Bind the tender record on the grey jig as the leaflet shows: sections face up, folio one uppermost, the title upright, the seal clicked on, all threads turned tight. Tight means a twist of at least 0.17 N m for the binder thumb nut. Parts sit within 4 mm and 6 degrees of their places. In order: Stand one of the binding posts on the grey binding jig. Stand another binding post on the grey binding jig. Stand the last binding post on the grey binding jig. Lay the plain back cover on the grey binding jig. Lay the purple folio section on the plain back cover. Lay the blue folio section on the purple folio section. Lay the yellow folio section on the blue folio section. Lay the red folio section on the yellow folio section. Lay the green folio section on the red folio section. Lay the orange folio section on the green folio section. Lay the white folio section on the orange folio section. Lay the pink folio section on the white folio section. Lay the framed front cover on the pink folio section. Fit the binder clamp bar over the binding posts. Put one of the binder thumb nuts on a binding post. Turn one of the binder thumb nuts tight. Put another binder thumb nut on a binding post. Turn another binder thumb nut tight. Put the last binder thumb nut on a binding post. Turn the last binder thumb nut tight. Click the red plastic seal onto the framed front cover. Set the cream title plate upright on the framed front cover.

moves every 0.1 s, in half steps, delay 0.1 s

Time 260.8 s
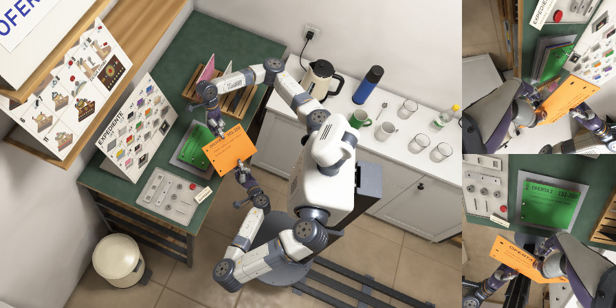C562 R522863458557539428476592531000t514540624i523553625m506554624r490543556l478542551e575828522 L541876434471464589523407470007t515467625i524446626m506444626r490460566l478461560e531863312

Lt500494500i500503499
Lt501491497i499507497m500504497
Lt503474489i496515494m499511493r500499498l501499498
Lt505461477i493522489m498518487r500500497
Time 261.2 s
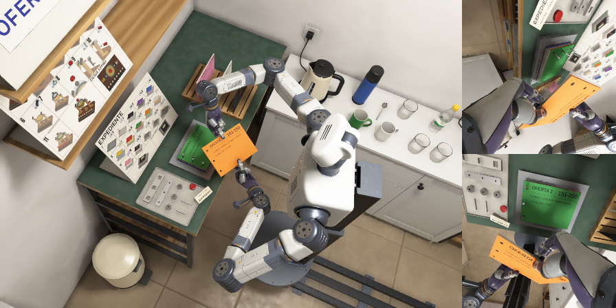C562 R522863458558539428476592531000t514540624i523553625m506554624r490543556l478542551e575828522 L541876434471464589523407470001t515464625i524448626m506448626r490460566l478461560e531863312

Lt506458474i493524487m498520486r500500497l501500497
Lt506458475i492525487m498521487r500500497l500500497
Lt506458475r500500497
Rt503531484i497483492m499485491 Lr500500497l500500498
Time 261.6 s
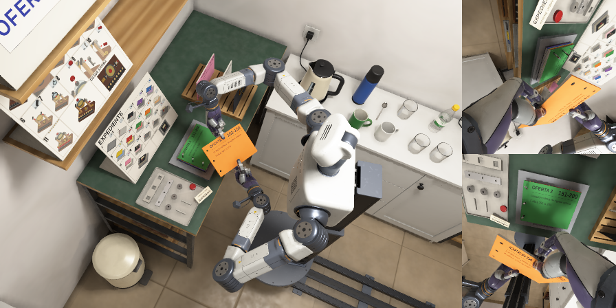C562 R522863458558539428476592531000t514540624i523553625m506554624r490543556l478542551e575828522 L541876434471464589523407470000t515463624i524449626m506449625r490460562l479460556e531863312

Rt501511496i499494498m500494497 Lt506457474m498520487r500500497l501499498
Rt500499500i501501500m500501500
Rt500497500i501503500m500503500 Lr500499498l500499498
Rt500497500i500504500m500504500
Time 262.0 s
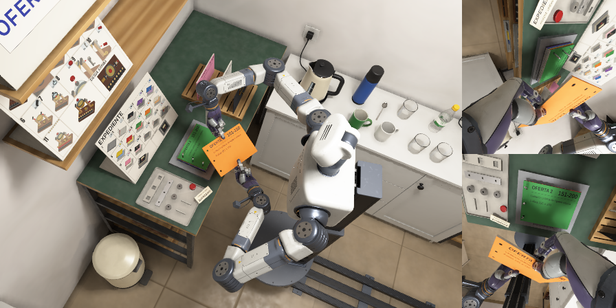C562 R522863458557539428476592531004t514537624i523555625m506556625r490543556l478542551e575828522 L541876434471464589523407470000t515463624i525450626m506449625r491459558l479459553e531863312

Rm499503500
Ri500503500m499501500r500500501l500500501 L500498500t507457474r499499498l500499498
Rt501499500m500501500r500500503l500498504
Ri501501500r500499503l500499503
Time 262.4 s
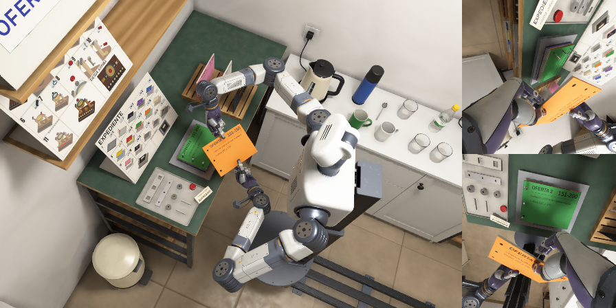C562 R522863458558539428476592531008t514535624i523558625m505558625r490543557l478542552e575828522 L541876434471464589523407470000t515463624i525450626m506449625r490459557l478458552e531863312

R499498503r500498506l501498505 Lr500498499
R495496507r500498505l500500503
R490492515r500500504l500500503
R483488523501500502500r500500502l500500502
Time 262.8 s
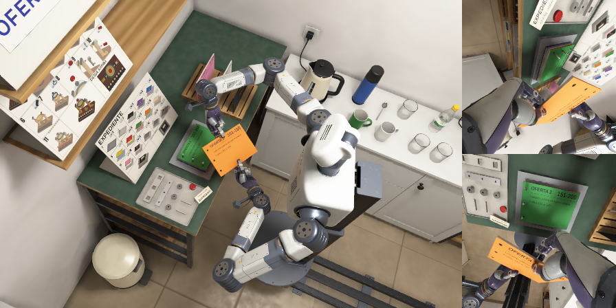C562 R521862459558539428476592531009t515535624i523559625m506559625r490540563l478540557e575828522 L541876434471464589523407470000t515463624i525450626m506449625r490457555l478458551e531863312

R482486542504498507500r500500502
R487484564509494513500 L498500501499498498500
R498484588516490521500l501500501 L493504508498496496500
R507486605523486529500r500500501 L486508521496492493500
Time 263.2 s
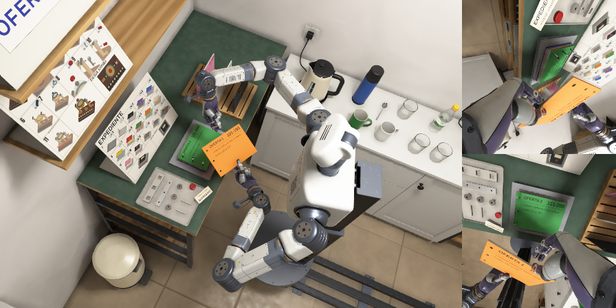C562 R518859473556549433466587535009t515535624i524559625m506559625r490541565l478540559e578825524 L540876435470465589522407471000t515463624i525450626m506449625r490457555l478458551e530863313

R513490616527482533500l500499501 L472516540490482485500
R516496621529482537500 L456522558485474481500
R517502623530482538500e586478528 L447526570482470476500
R519506622528482539500e586478524 L443530575478466473500
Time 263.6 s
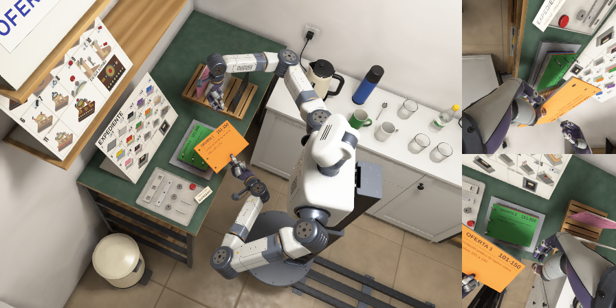C562 R521859499547575453440566545009t515535624i524559625m506559625r490540566l478539560e593820531 L531882446451480585513402484000t515463624i525450626m506449625r490457555l478458551e528864330

R519510619527482538500e592484518 L443530575478466473500
R519514617529482537500e591486512 L445530571481468474500
R518518616529482537500 L454528557484472479500m498519488
R519524617527484538500 L467528543487480484500
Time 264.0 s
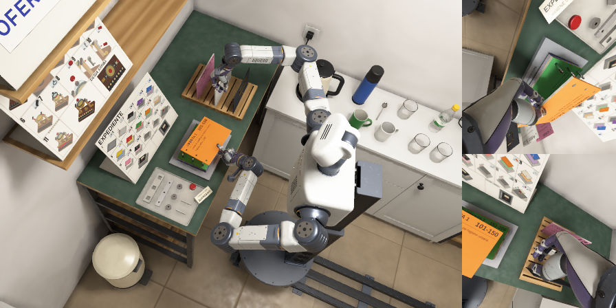C562 R523862523531591474421540546009t515535624i524559625m506559625r490540566l478539560e608818534 L519888459432500573498400498000t515463624i525450626m506449625r490457555l478458551e528865347

R519528615526484536500 L481522524492488490500
R518530609526484536500 L491514509
R514534588523488529500 L496508502
R510536565517490523500
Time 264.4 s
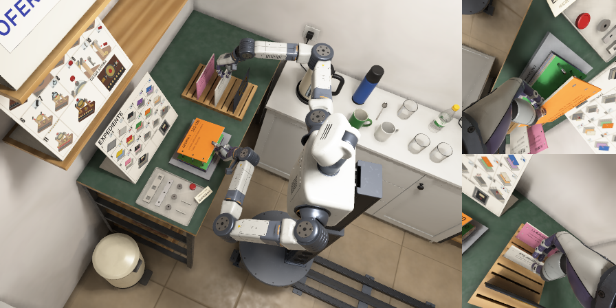C562 R526869550506600497409507540009t515535624i524559625m506559625r490540566l478539560e628812533 L515893463427508567492400502000t515463624i525450626m506449625r490457555l478458551e530865357

R504530537 L499500498500500500500
R502522517503500505500
hold
R499502498501500502500
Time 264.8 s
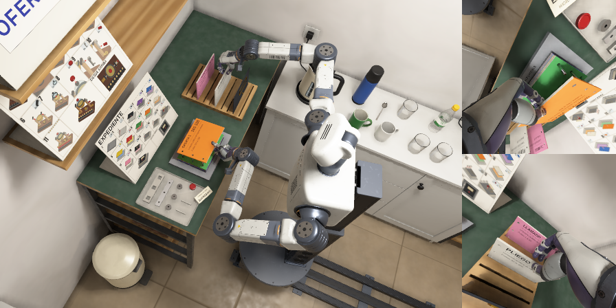C562 R527874556500600501407500538009t515535624i524559625m506559625r490540566l478539560e630812533 L515893463427508567491400502000t515463624i525450626m506449625r490457555l478458551e530865357

hold
hold
hold
R500502500
hold
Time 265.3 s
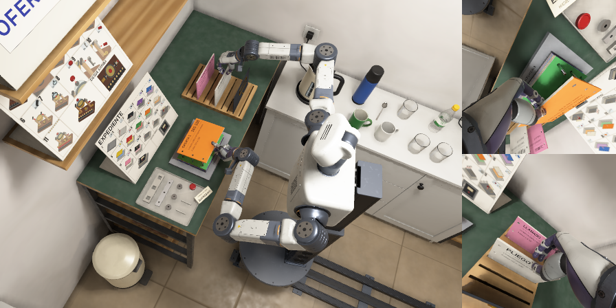C562 R527874556500600501407500538009t515535624i524559625m506559625r490540566l478539560e630812533 L515893463427508567491400502000t515463624i525450626m506449625r490457555l478458551e530865357

hold
hold
R498502501 L503504501503500501500t508457473i491525486
R496506502 L503510501504500500500
R495512503 L502514499504500500500
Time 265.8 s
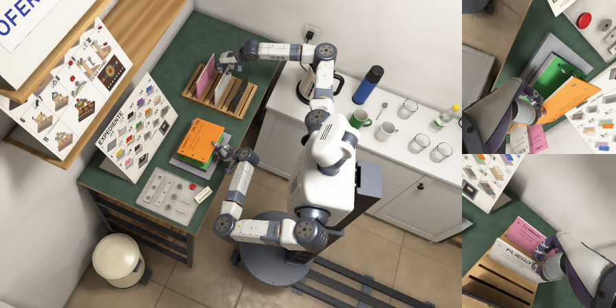C562 R526875556500600501407500538009t515535624i524559625m506559625r490540566l478539560e629812533 L516894463427507568491400501000t516463624i524450626m506449625r490457555l478458551e530865356

R493516504 L500514500504500500500
R495522503 L500516500
R496524502 L500518500
R498524501 L502520499
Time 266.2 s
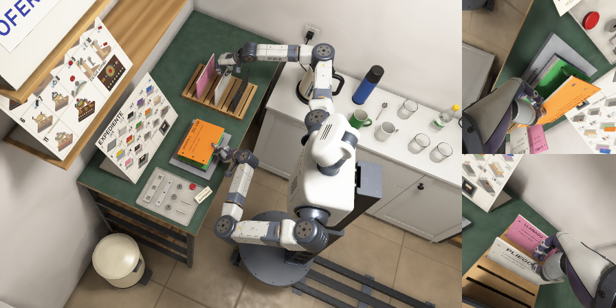C562 R525879556500600501407500538009t515535624i524559625m506559625r490540566l478539560e628813533 L516897463427506568491400499000t516463624i524450626m506449625r490457555l478458551e531867355

R498522501 L502522499
R500518500 L500520500499500498500
R500512500 L498514501497500495500
L498506501493498488500
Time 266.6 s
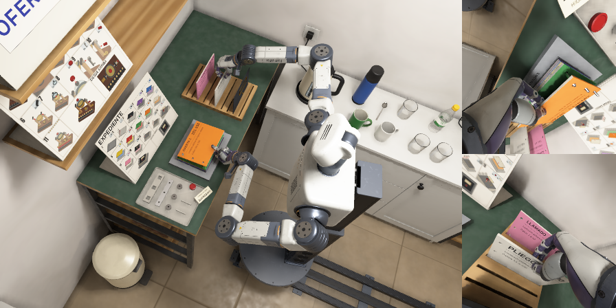C562 R525883556500600501407500538009t515535624i524559625m506559625r490540566l478539560e626814533 L516902463427507568490401500000t516463624i524450626m506449625r490457555l478458551e532868355

L498500501490498482500
L498502501486500483500
L498502501483502482500
L498502501485502485500
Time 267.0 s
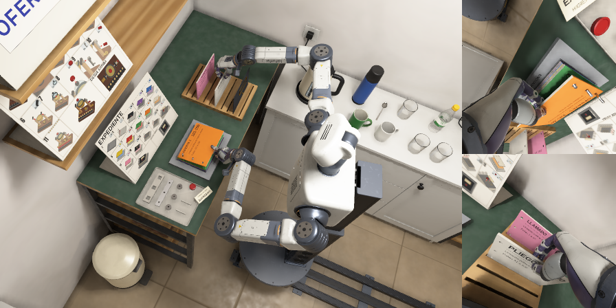C562 R525883556500600501407500538009t515535624i524559625m506559625r490540566l478539560e626814533 L516903463428522566478403508000t516463624i524450626m506449625r490457555l478458551e531866357

R500500500 L498502501490502490500
hold
L500504500496500497500
hold
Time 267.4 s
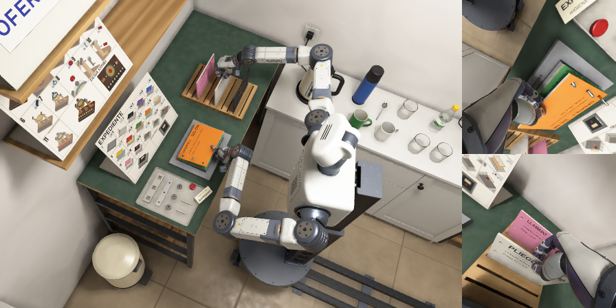C562 R525883556500600501407500538009t515535624i524559625m506559625r490540566l478539560e626814533 L516903464431530565472405514000t516462624i524450626m506449625r490457555l478458551e530863359

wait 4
Rt500504500i500495500m500496500 L500502500t503476490i496513494m499510494
Lt500501500i500501500m500501500
Rt500504501i500494500m500496501 Lt500502500i500498500m500498500
Rt500499500i500495500m500496501 Lt500503500i499495501m500496500
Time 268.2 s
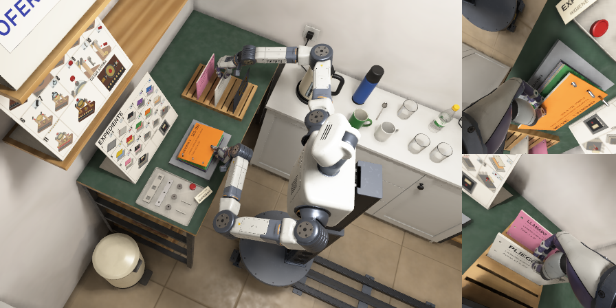C562 R525883556500600501407500538004t515537624i524555626m506556625r490540566l478539560e626814533 L516903464431531565471405515001t516465624i525449626m507449626r490457555l478458551e530863360

Ri500499500m500495500 Lt500508500i499488500m500487500r500501502l500501501
R500502500t502518493i498492496m500493496r500500499l501500499 Lt500519499i500480500m500477500r500504504l501503503
Rt505536483i496485493m499488492r500500497l501500497 L500502500t500516500i500482500m500474500r500501505l500501504
Rt507546473i495479489m498483487 Lt500506500i501485500m499470501r500501503l500501503
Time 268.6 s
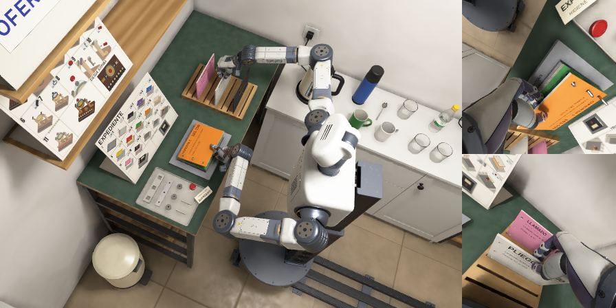C562 R525883556500600501407500538001t515536624i524552625m506552626r490540566l479539559e626814533 L515902464431531565471405515016t515474624i524440626m506445622r490459557l478460552e530863360

Rt507543474m498481487r500500497l501500497 Li500485500m499473501r500499505l500499504
Ri495477488r500500497l501501497 Li500486500m499479502l501501504
Ri495477488m498480487 Li500485500l501501504
Rt507541475r499500497l500500498 Li500485501m500484504r500500502
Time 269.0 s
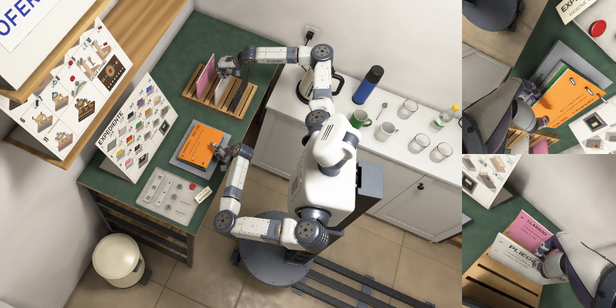C562 R525883556500600501407499538000t515540624i523553626m506554625r491540562l479539556e626814533 L516901464431531565471405515036t515481624i523433624m505427621r490459563l478460557e530863360

Rl500500498 L496516500i501484501m501484505
Rr500501497l500500498 L496514500i501484502m501484506r500501501
L497514499i501484502m501484506r500501501
R496500502r500501498l500501499 L499514498i502485501m502485505
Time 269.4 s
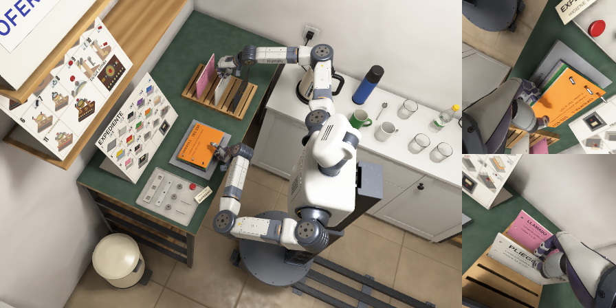C562 R525883556500600501407499538000t515540624i524553626m506553625r490540559l479540553e626814533 L516901464431531565471405515038t516480624i523429624m505425623r490459565l479461560e529862360

R496490502 L506514494i502485501
R496472502 L518512490m501486504
R496446502r500501499l500501499 L528510485
R500414500 L535502481m501489502
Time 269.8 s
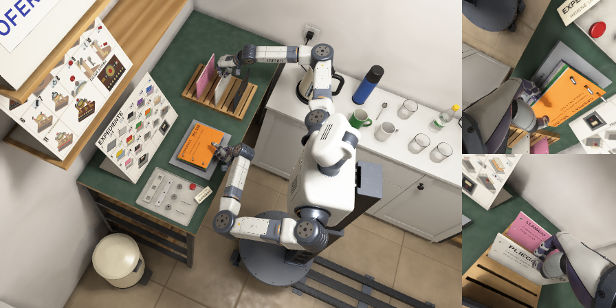C562 R525880556500600501407499538000t515540624i524553626m506553625r490541557l479541552e627813533 L518900463431531565471405515041t516480624i523426625m507422627r490460566l479461560e530863359

R501388497 L531480485i500499500m500508498
R501374497 L527460487i499510500m499514497
R500380487495502496500 L523446480505504504500i499511500m499512497e492496486
R496398468492504489500 L523440467511510512500i500508500
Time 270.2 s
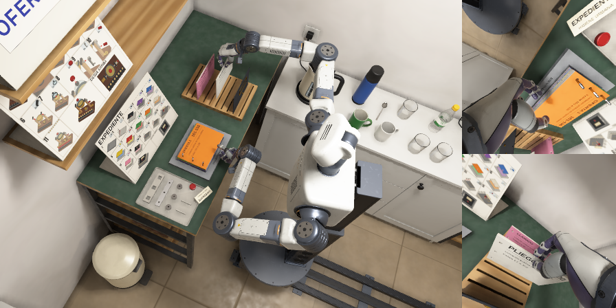C562 R525858556500600501407499538000t515540624i524553626m506553625r490542556l478541551e629811533 L525897459431531565471405515046t515480624i524419626m507420627r490460566l479461560e530863358

R492430436486508483500 L526446443519518522500
R490462403479512475500 L533458414527528533500m500501500
R489484379475516466500 L542472393535536543500
R488500370473518462500e415510503 L548486383539538547500
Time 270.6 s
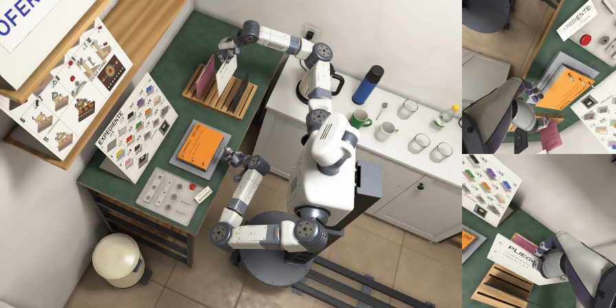C562 R525842543511599490411514542000t515540624i524553626m506553625r490542556l478541551e621813534 L531885448437512577488401505039t515480624i524427626m506426625r490460566l479461560e526863343

R488514370473518462500e417506498 L545494391537538543500
R489526372473516462500e421508493 L540500410533534539500
R490536373473516462500 L530502443524528532500
R491542375473518462500 L518500479513518520500
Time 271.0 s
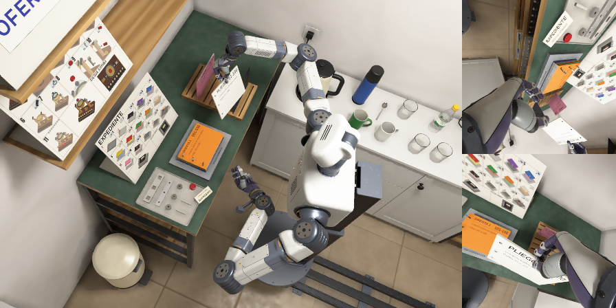C562 R524844515534589469424545547000t515540624i524553626m506553625r490542556l478541551e604815533 L541881426462473588517404478038t515480624i524427626m506427625r490460566l479461560e533862307

R493546374471518463500 L504498503508510510500
R491546375471516463500 L497498511
R492544372471516463500 L496498509
R493544374474518464500
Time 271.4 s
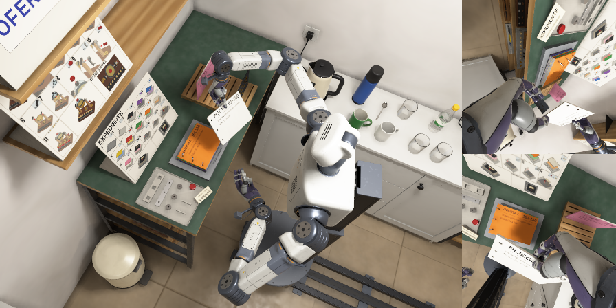C562 R523852487550569447446572543000t515540624i524553626m506553625r490542556l478541551e588821529 L544880424473463589524408469038t515480624i524427626m506427625r490460566l479461560e536862301

R495542387476516468500e446532472
R498540408479512475500e460528476
R497532440487508484500e475522484 L501500502
R500524470492506490500
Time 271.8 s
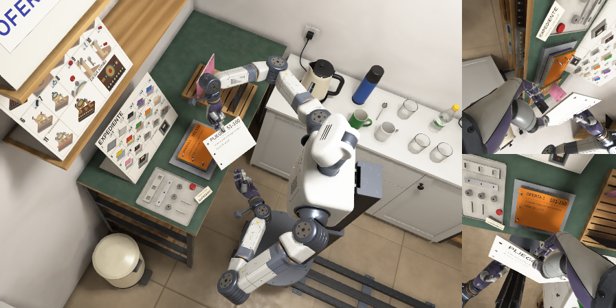C562 R522860462557546432470589534000t515540624i524553626m506553625r490542556l478541551e577828524 L543880425473463589524408469038t515480624i524427626m506427625r490460566l479461560e535862302

R501514490
hold
R500502500
hold
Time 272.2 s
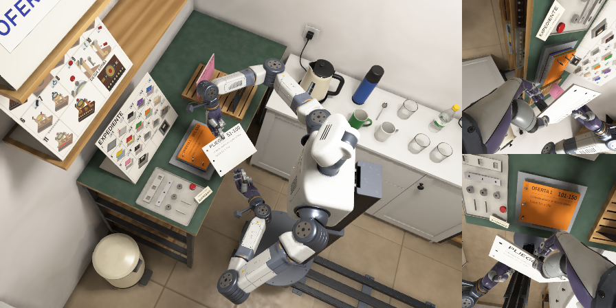C562 R522863458557541429474591532000t515540624i524553626m506553625r490542556l478541551e575830522 L543879425473463589524408469038t515480624i524427626m506427625r490460566l479461560e535862302

hold
hold
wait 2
L499500507500498500500t500495500i500506500m500505500
L497498515501496502500
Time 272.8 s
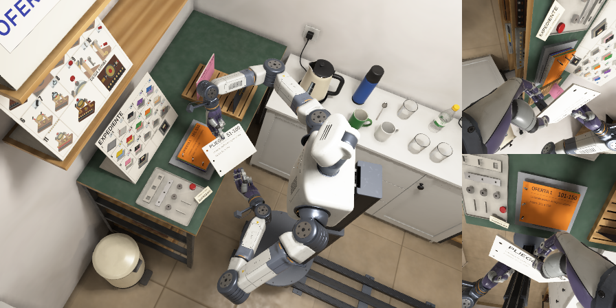C562 R522863458557541429474591532000t515540624i524553626m506553625r490542556l478541551e575830522 L543880425473463589524408469038t515480624i524427626m506427625r490460566l479461560e535862302

L496496525i500507500m500505500
L494494531501498502500t499496500i500507500m500505500
L493492529t499496500i500507500m500505500
L494490526t500496500i500507500m500505500
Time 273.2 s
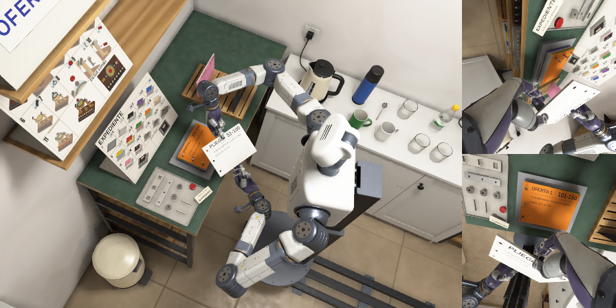C562 R522863458557541429474591532000t515540624i524553626m506553625r490542556l478541551e575830522 L542878431471462588526408469024t515474624i524436626m506434625r490460566l479461560e534864308

L494492519t500495500i500507500m500505500
L495494512t500495500i499507500m500505500
Lt500495500i499507499m500505500
Lt500495500i500506499m500505500
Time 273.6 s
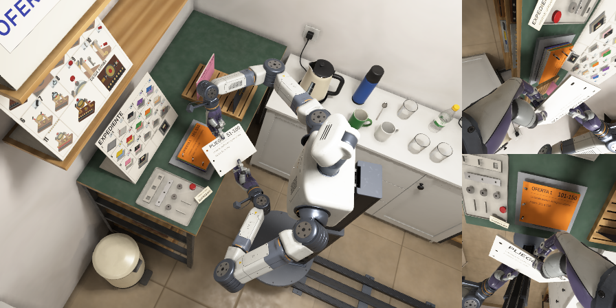C562 R522863458557541429474591532000t515540624i524553626m506553625r490542556l478541551e575830522 L541877434471462588526408469009t515468625i524446626m506441625r490460566l479461560e532864312

Rt506540476r499501499 Lt500495500m500505500
Lt500495500i500501500m500505500
Lt500500499m500505500
Lt501483494i497509496m499507496r500500499l500500499
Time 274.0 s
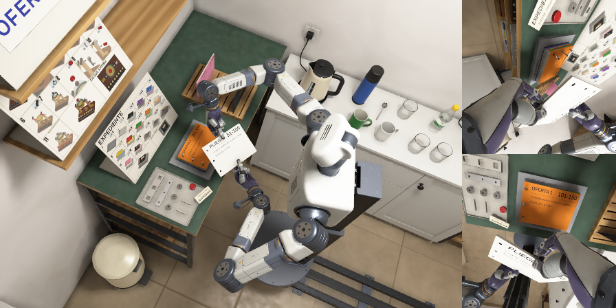C562 R522863458557541429474591532000t515540624i524553625m506553625r490543556l478541551e575830522 L541877434471462588526408469003t515465625i524447626m506446626r490460566l479461560e532864312

Lt504468484i495518491m499513491r500500497l500500497
Lt506457475i493523488m498518487l501500497
Lr500500497
Li494523488m496517489r500500497l501499497
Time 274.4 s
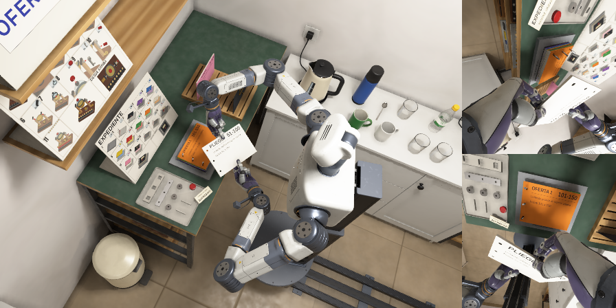C562 R522863458557541429474591532000t515540624i524553625m506553625r490543556l478541551e575830522 L541877434471462588526408469000t515462624i524449625m507448624r490460563l479461557e532864312

Rt505532484i495483492m499484491
Rt501512496i498494498m500494497 Lr500500497l500500498
Rt500499500i499501500m500501500 Lr500500497l500500498
Rt501498500i496505501m501503500
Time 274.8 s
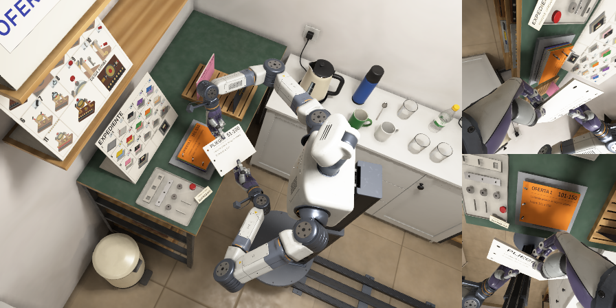C562 R522863458557541429474591532001t514538624i525553626m506555625r490543556l478541551e575830522 L541877434471463588526408470000t514462624i523449625m506448624r490460559l479461554e532864312

Rt501496500i499505500m500504500
Lr499499498l500499499
Rt500499500i500504500r500500501
Rm500501500r500499502l501498503
